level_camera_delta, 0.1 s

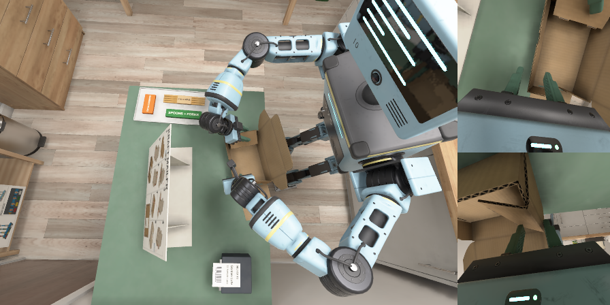R 122 849 332, 72 69 5, -13 6 99, 39. L 68 831 137, -8 93 37, 98 0 20, 42. Base. Camera 1770, 5 96 28, 100 -5 0

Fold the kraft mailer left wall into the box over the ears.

R500502501500500500499 L501507500 B500500500
